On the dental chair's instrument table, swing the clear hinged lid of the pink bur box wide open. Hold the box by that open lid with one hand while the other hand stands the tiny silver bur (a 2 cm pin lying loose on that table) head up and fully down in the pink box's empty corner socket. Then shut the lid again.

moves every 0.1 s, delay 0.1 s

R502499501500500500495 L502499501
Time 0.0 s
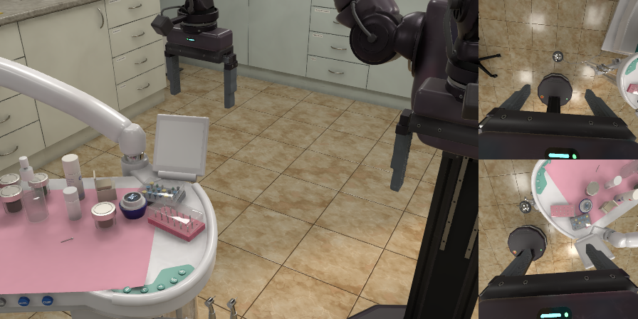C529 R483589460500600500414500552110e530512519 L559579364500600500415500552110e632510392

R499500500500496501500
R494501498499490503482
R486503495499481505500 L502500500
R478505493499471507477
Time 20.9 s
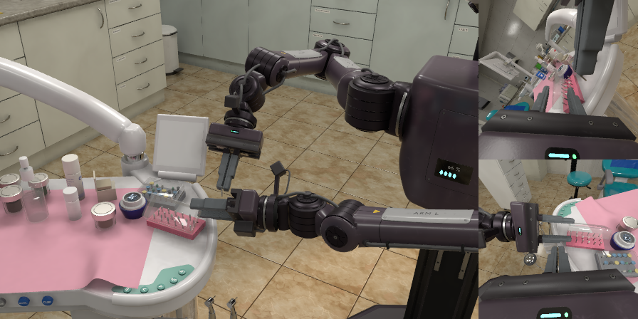C529 R491636456476563426403493525002e560604561 L478639445405512527525581552036e605606384

L502499500
L502499500500500500496
hold
L501499501500500500496
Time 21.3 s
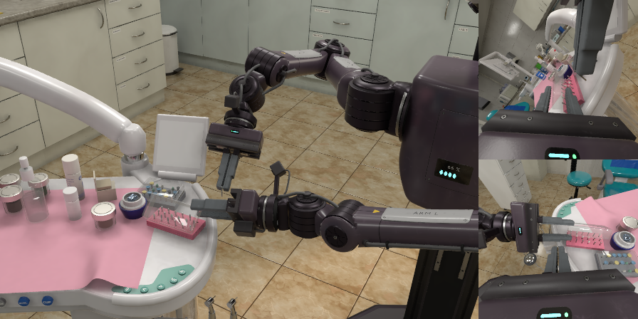C529 R491636456476563426403493525002e560604561 L478639444405512527525581553028e605606384

hold
L502499500500500500496
L502499500
L501499500500500500496
hold
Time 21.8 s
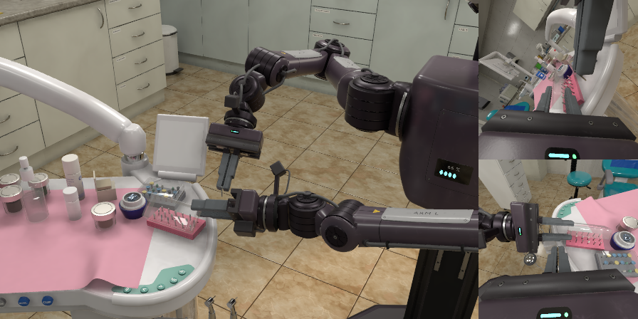C529 R491636456476563426403493525002e560604561 L478639444405512527525581553025e605606384

hold
L501498500503500499500
L501497498506500497500
L500497496510500495500
L499496495513500494500
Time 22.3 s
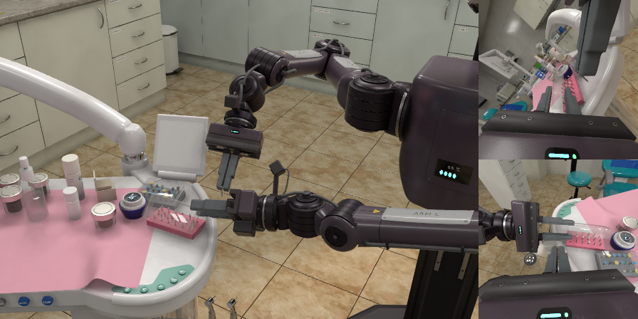C529 R491636456476563426403493525002e560604561 L478638444405513528528577558025e606607383

L499496495515500494500
R500500500 L499496494515500493500
R497501498 L498496494515500493500e502504499
R492503496 L498497494515500493500
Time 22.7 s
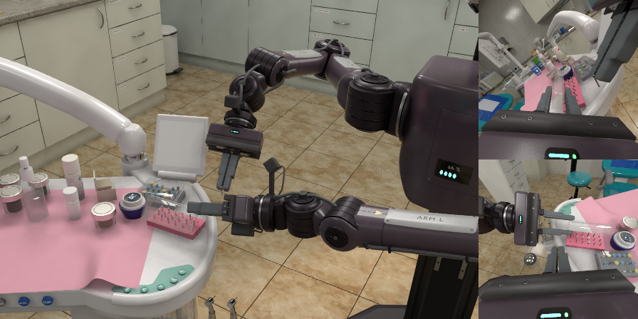C529 R491636456476563426403493525002e559603561 L477637441407517532535559573025e607610382

R484506492 L498497494515500493500
R479508489 L498498493515500493500
R481509489 L498498493515500493500
R486510490500500501500 L498499494515500493500
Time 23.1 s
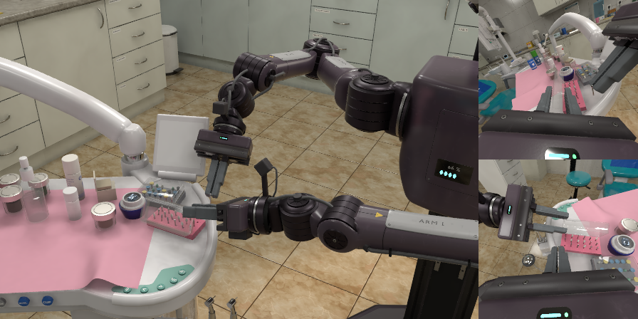C529 R484638452477563426403493525002e551602560 L475636439408519535540539583025e608613382

R492509492 L499499494515499493500
R496508494 L499500494515499493500e499504503
R499506496 L499500494515500493500
R500503498 L498501494515500493500
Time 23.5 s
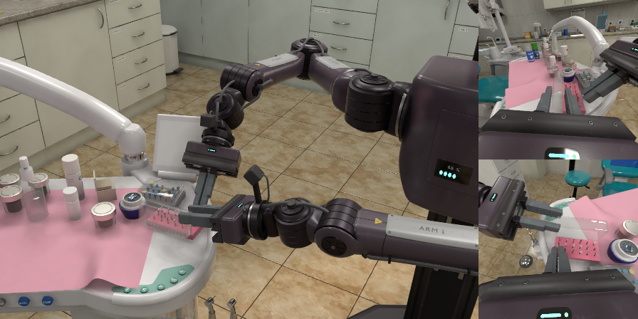C529 R479643449476563426403493525002e545602558 L474636436410521539543514589025e608616382

R501501499 L498501494515500494500
L499501495514500494500
L499501496510500495500
L500500497507500497500
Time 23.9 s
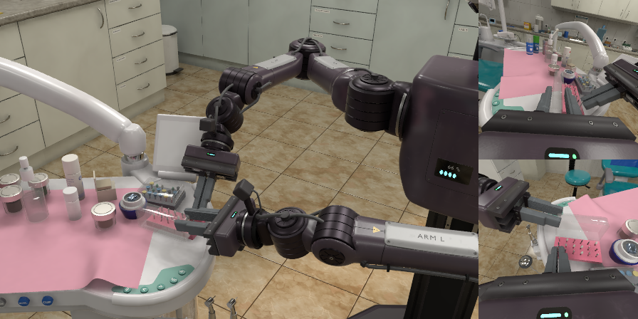C529 R479644448476563426403493525002e544602558 L473637433413520545543486589025e607619384

hold
hold
L501499500500500500500
hold
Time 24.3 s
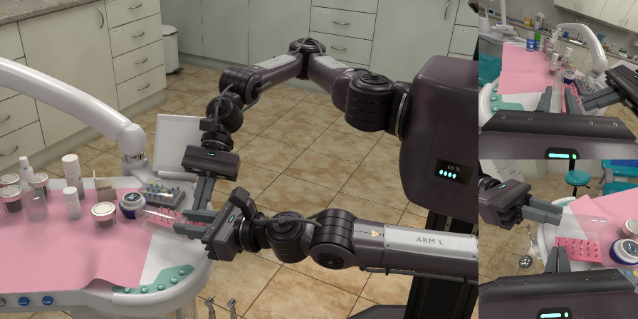C529 R479644448476563426403493525002e544602558 L472637432414520546543481588025e607620385

hold
R501500500
R501501500
R501502500
R501503500
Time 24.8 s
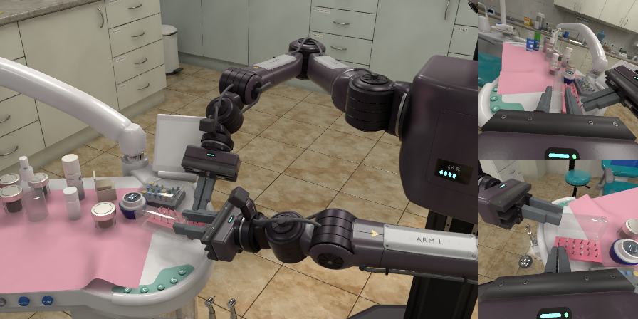C529 R479645448476563426403493525002e544602558 L472637432414520546543481588025e607620385

hold
R501501501
hold
hold
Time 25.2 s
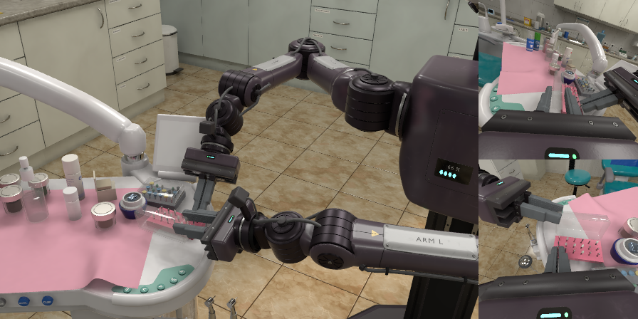C529 R479646448476563426403493525002e544602558 L472637432414520546543481588025e607620385

hold
R502500500
hold
R501501500
hold
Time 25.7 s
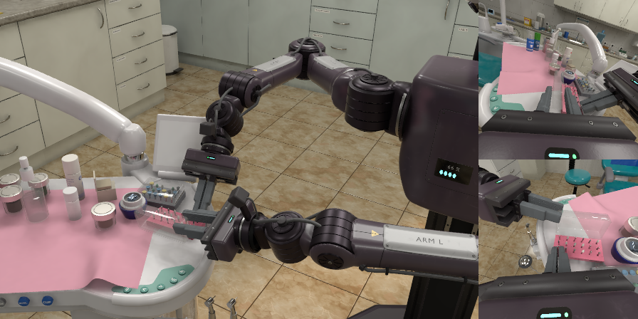C529 R479646448476563426403493525002e544602558 L472637432414520546543481588025e607620385

R501500500
hold
hold
R502499501500500500510
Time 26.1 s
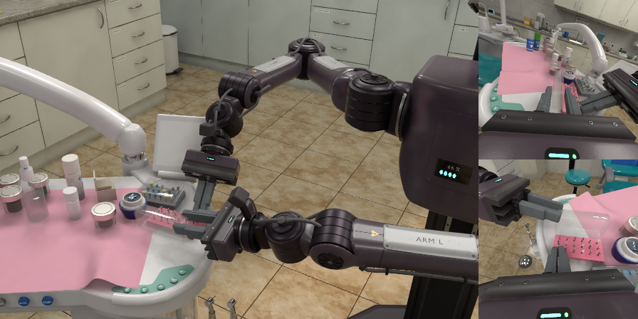C529 R479647448476563426403493525002e544602558 L472637432414520546543481588025e607620385

R502499501500500500506
hold
R501499500
hold
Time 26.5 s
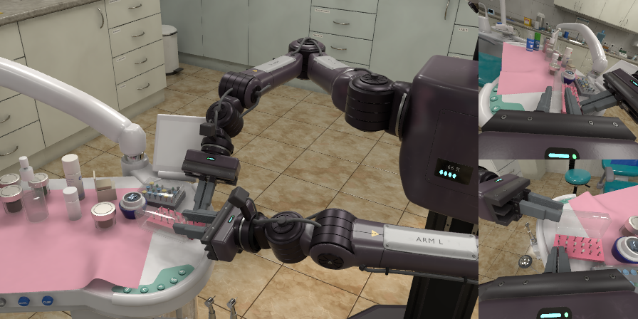C529 R479647448476563426403493525007e544602558 L472637432414520546543481588025e607620385

hold
hold
R502498501
R502496503
R504492508
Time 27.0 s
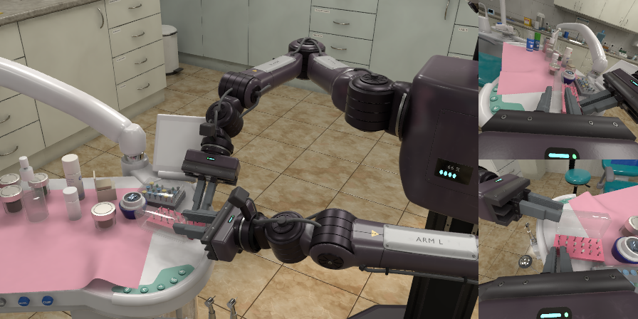C529 R479647448476563426403493525007e544601558 L472637432414520546543481588025e607620385

R507487513
R510482517
R511480518
R509484515
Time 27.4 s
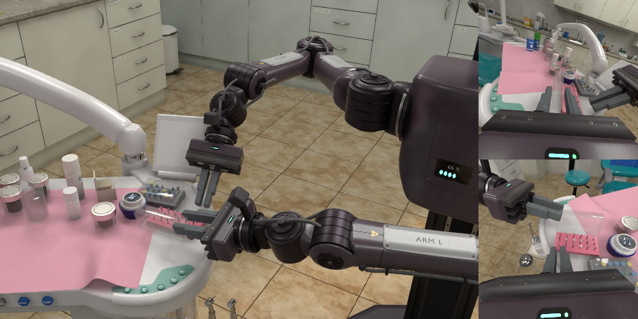C529 R482641454476563426403492525007e553601560 L472637432414520546543481588025e607620385

R506489510
R503494505
hold
hold
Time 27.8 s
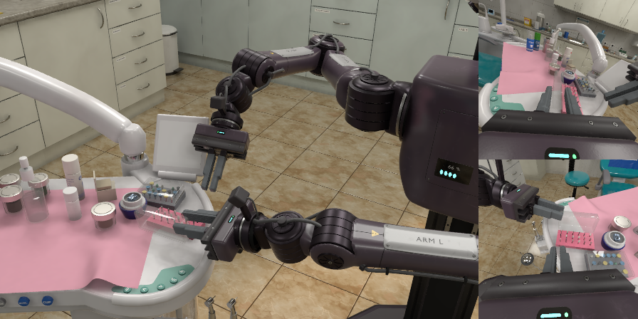C529 R484637458476563426403493525007e556601561 L472637432414520546543481588025e607620385

hold
hold
R505495503500500500507 L502498501497500502500
R509490505500500500522e506505501 L502498503494501503500
R515483509e510515501 L503497504489501505500
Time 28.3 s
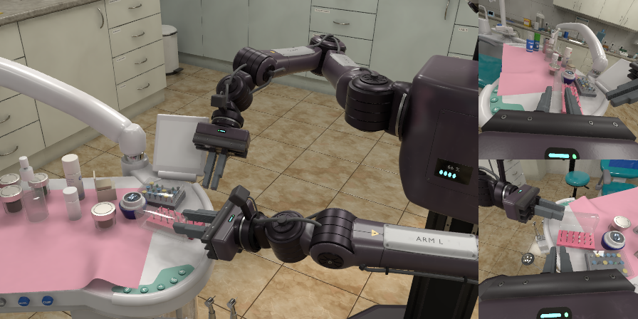C529 R486635459476563426403493525007e558601561 L472637433413520546544486589025e607619384

R520478512500500500537e510524501 L503496506486502507500
R522476514e509528499 L504497507484503508500
R521477513500499500528e503528497 L504497507484503509500
R516482510e499520497 L504498506484503509500
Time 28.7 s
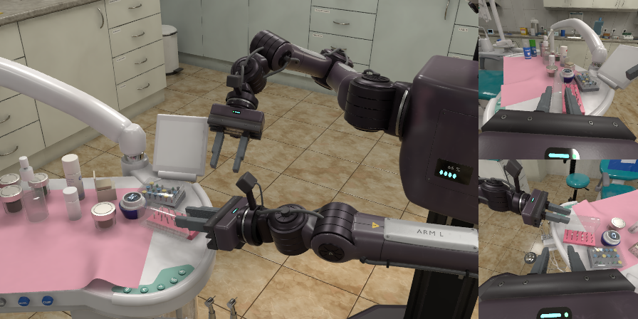C529 R494625464476563426403492525050e562613561 L473636436413520544547512588025e607616383

R511488506e497511498 L504498506484503509500
R506493503500500500500e496507498 L504499507484503509500
R503497501e497502499 L504499507485502509500
L505500507485502509500
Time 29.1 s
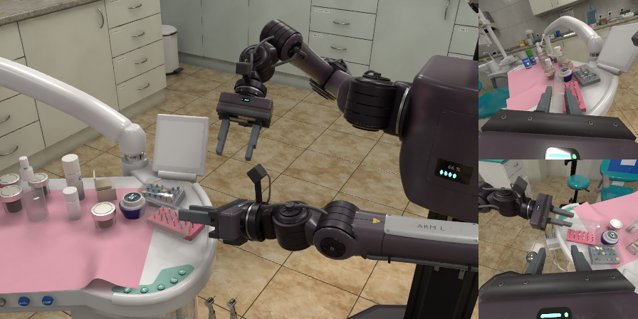C529 R497622466476563426403492525050e562617560 L474636438412519543547536581025e607613382

L505501507485503509500
L505501506485503509500
L504501506485503509500e497493502
L504501504489502507500e497493502
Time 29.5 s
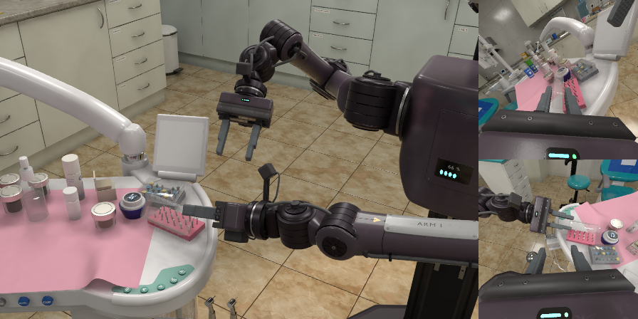C529 R497622466476563426403492524050e562617560 L476637441411516543543562566025e607610382

L503500503493501505500
L502500502496501503500
hold
hold
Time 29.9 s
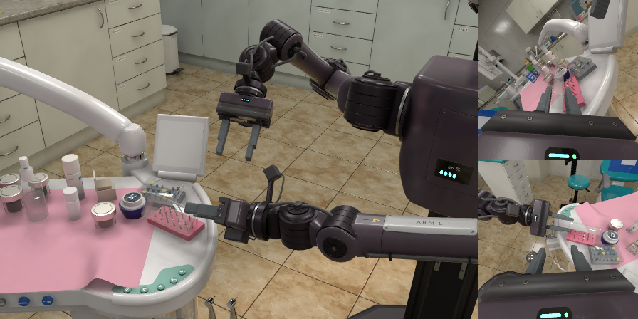C529 R497622466476563426403492524050e562617560 L476637442411515543540569560025e607609382

L502499500500500500511
hold
hold
hold
L501499500501500500503
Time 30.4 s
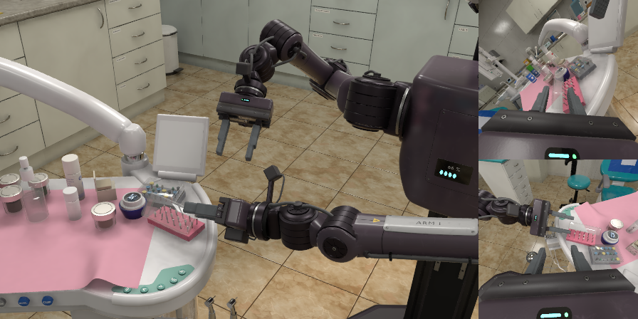C529 R497622466476563426403492524050e562617560 L477637442411515543540569560036e607609382

L501498501503500498500
L502498502505500496508
L504498503509500494500
L504498504514499492507
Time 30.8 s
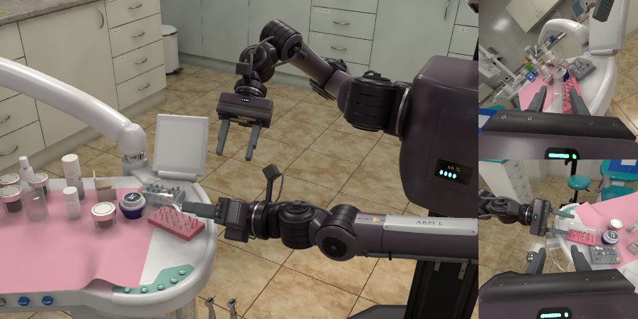C529 R497622466476563426403492524050e562617560 L477637442412516544543563564047e607610382

L505498506516500490500
L506498507516500489500
L507499509515500490500
L508501511512500492500e501506501
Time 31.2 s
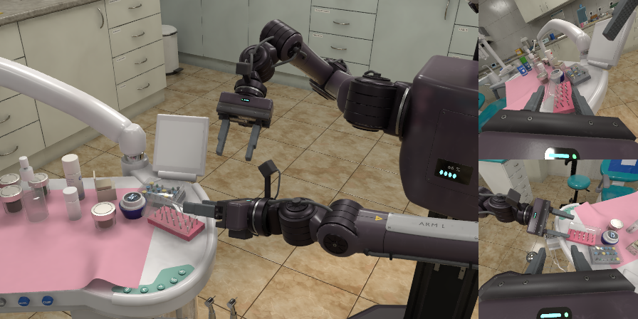C529 R497622466476563426403492524050e562617560 L479637444414519547551539577054e608614382

L509505511508500495500e500504501
L509507511505500497500
L507508510
L506507507
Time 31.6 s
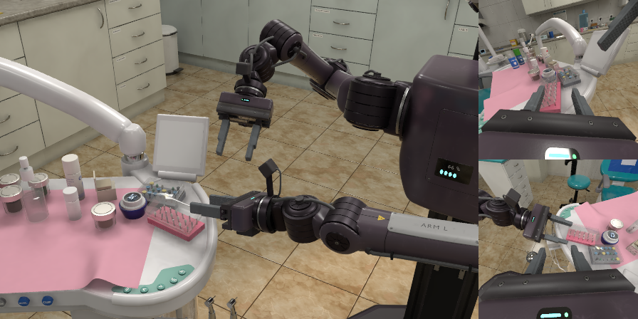C529 R497622466476563426403492524050e562617560 L482639449415520550553526581054e609616382

L504505505
L503503502
L502501501
hold
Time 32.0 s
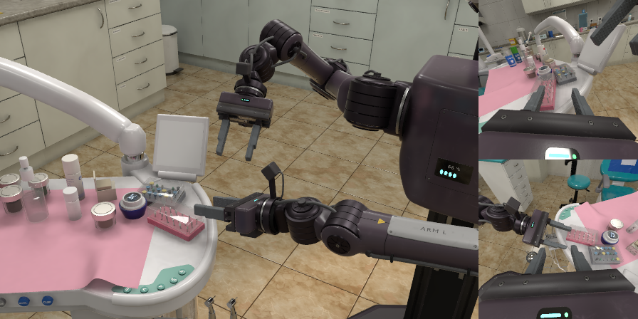C529 R497622466476563426403492524050e562617560 L483642451415520550553526581054e609617382

hold
hold
L501500501
hold
L501501500
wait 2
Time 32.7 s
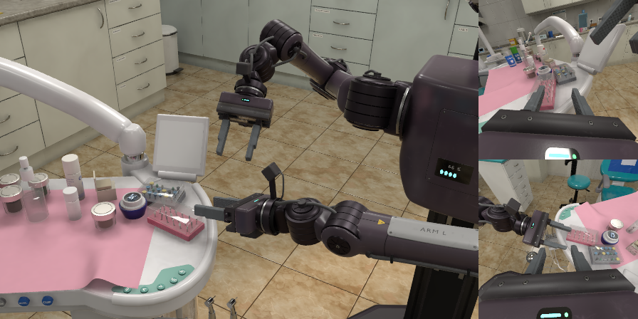C529 R497622466476563426403492524050e562617560 L483642451415520550553526580054e609617382

hold
L501496500
L502491500500500500504
L503482497
L506475492499500500513
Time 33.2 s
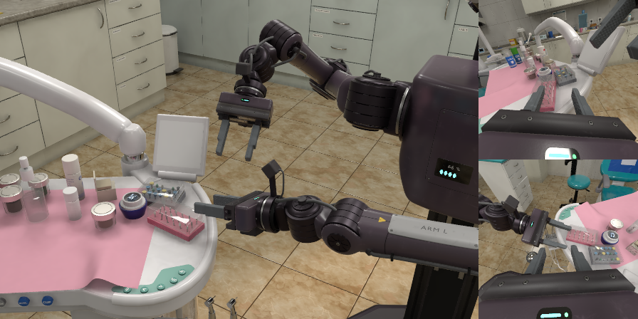C529 R497622466476563426403493524050e562617560 L483638450415520550553526581054e609616381

L510471483498500501500
L514472475498500501522e515482481
L517473470498500501500e519482479
L517474470498501502503e520487481
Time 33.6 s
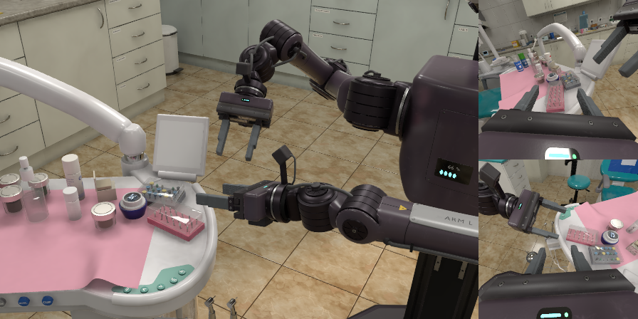C529 R497622466476563426403492524050e562617560 L488626440415520549553529580077e616608373

L513481477e514489487
L508488486499500501500
L504494494
hold
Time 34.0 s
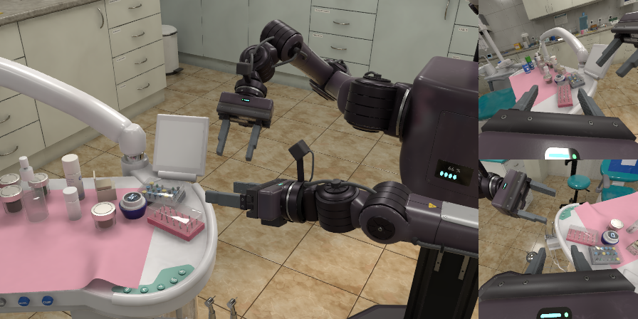C529 R497622466476563426403492524050e562617560 L492621433415520549552531579080e621605368

hold
hold
hold
hold
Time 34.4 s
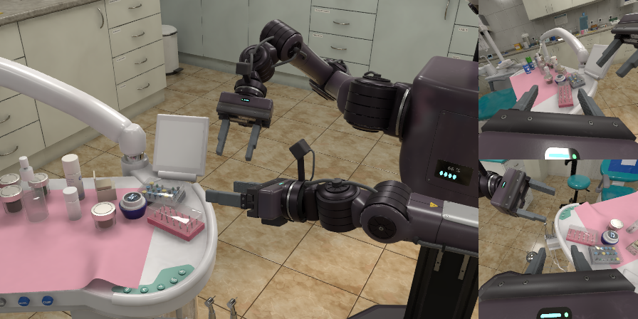C529 R497622466476563426403492524050e562617560 L492621433415520549553531579080e621605368

hold
hold
hold
